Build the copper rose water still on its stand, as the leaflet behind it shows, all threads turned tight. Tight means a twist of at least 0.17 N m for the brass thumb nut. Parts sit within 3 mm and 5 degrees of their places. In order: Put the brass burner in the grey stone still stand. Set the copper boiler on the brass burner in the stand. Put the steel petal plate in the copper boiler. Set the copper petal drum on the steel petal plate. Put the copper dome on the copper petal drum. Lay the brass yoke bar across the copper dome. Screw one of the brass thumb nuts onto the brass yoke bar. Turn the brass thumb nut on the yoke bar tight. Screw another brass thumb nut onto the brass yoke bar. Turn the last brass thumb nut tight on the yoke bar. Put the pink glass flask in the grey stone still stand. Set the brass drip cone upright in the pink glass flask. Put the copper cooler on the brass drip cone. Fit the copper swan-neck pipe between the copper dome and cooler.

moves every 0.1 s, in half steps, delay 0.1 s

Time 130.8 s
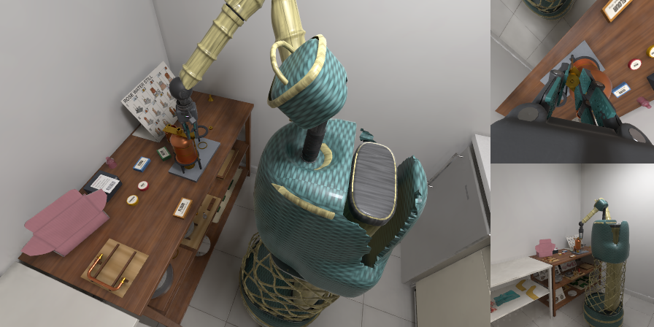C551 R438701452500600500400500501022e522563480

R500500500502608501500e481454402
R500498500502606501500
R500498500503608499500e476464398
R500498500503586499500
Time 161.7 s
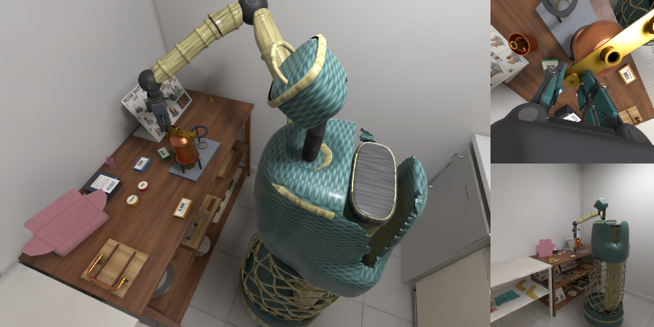C551 R406701465500600500535500406032e507597509

R501500498498394499500
R501500498500394500500e502538527
R501500498499396502500
R500500500500396500500e502536522
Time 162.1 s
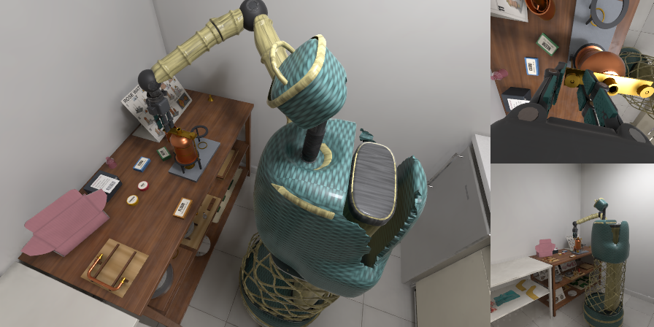C551 R405701465500600500592500460032e508605515

R500500500500394500500
R501500498500394500500e501534520
R499498497500396500500
R501500498498396499500e499530514
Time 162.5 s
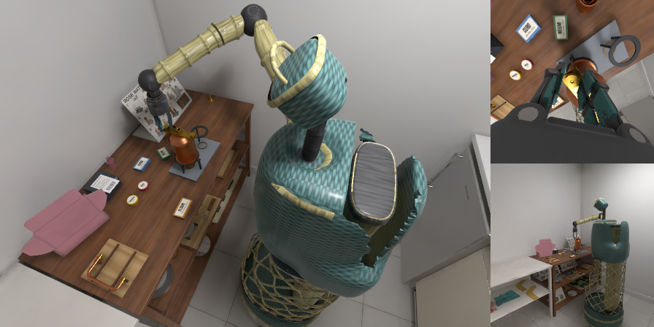C551 R406701465500600500593500537032e508613520

R500500500498394499500
R500500500500394500500e501528513
R499500497500394500500
R501500498500402500500e499528513
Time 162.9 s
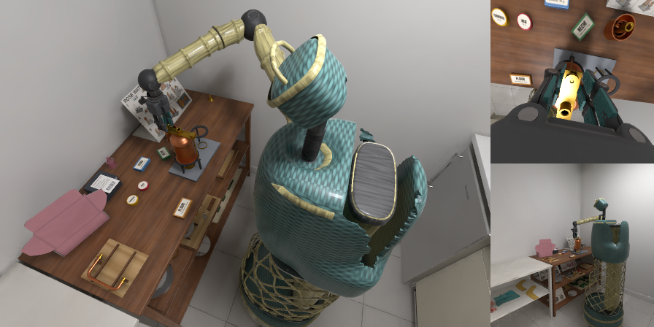C551 R405701465500600500539500592032e508619523

R500498500500438500500
R500500500
hold
R499500497500500500468
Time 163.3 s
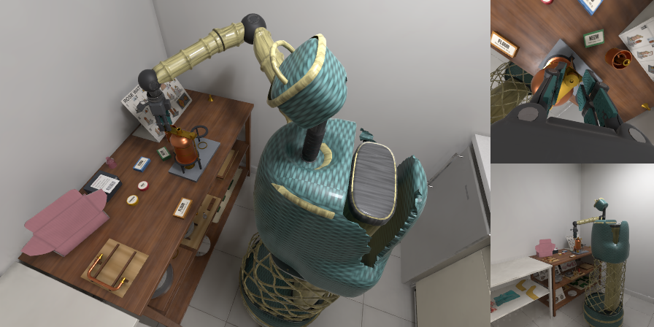C551 R405701465500600500493500600032e508622524

R501500498
hold
hold
hold
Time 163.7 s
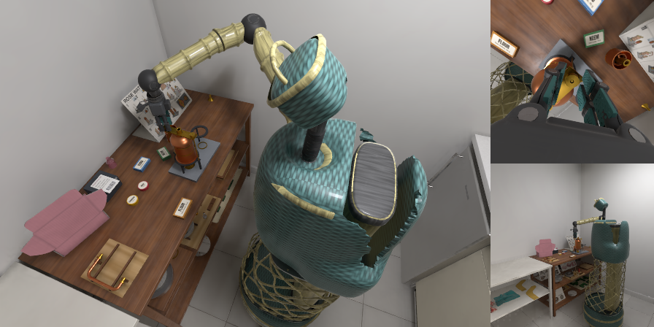C551 R406701465500600500493500600032e508622524

hold
hold
hold
R500498500500508500500
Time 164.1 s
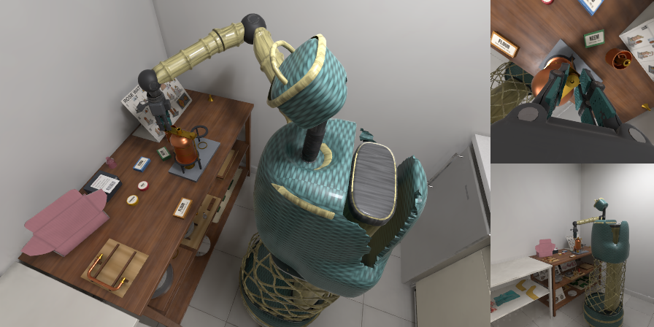C551 R405701465500600500493500600021e508622524

R500500500500544500500
R500500500500582500500
R501500498500602500500e500476489
R501500498500606500500
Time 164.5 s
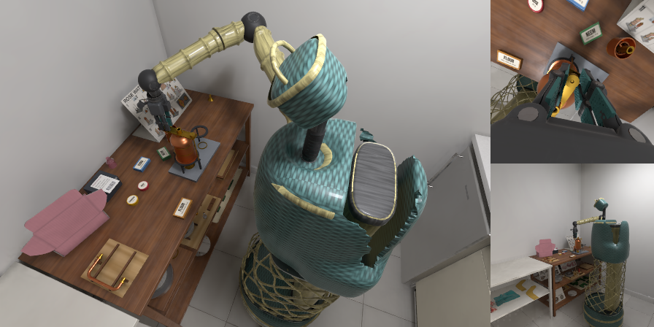C551 R405701465500600500533500594021e508618523

R501500498500606500500e501476487
R501500498502606501500
R501500498503606499500e499474487
R501500498501604498500
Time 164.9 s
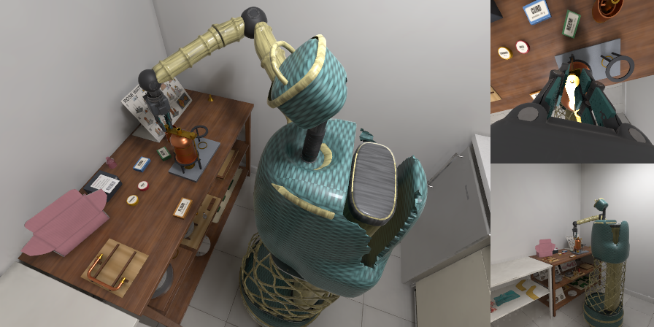C551 R406701465500600500591500542021e508613520

R501500498500604500500
R501500498501606498500e497466480
R501500498501606498500
R501500498501604498500e496466477
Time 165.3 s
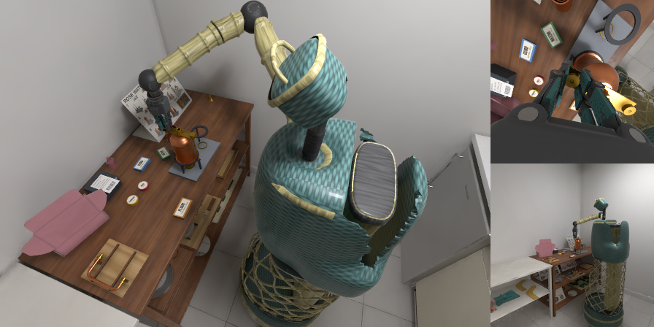C551 R406701465500600500597500475021e508607517

R501500498501604498500
R501500498501604498500e496464473
R501500498501606498500
R498500499501606498500e494460465
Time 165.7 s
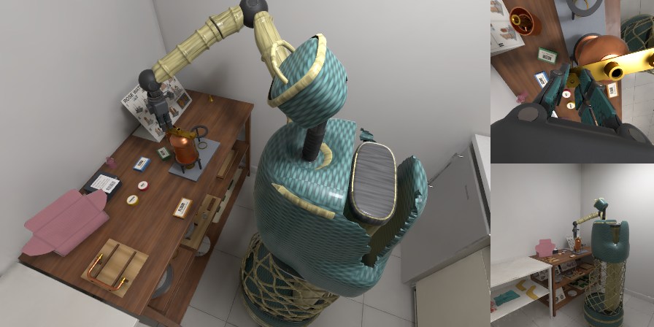C551 R406701465500600500542500409021e507597510

R498500499501606498500
R500500500501604498500e493456458
R500500500503606499500e492456456
R500500500503606499500
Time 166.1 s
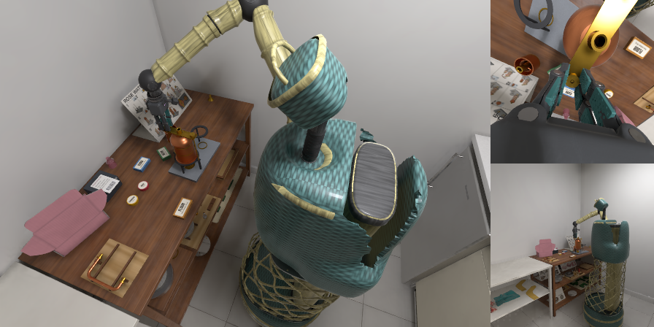C551 R406701465500600499465499406021e506588501

R500500500503604499500e488452444
R500500500503604499500
R500500500501604498500e484452433
R500502500503606499500e481454430
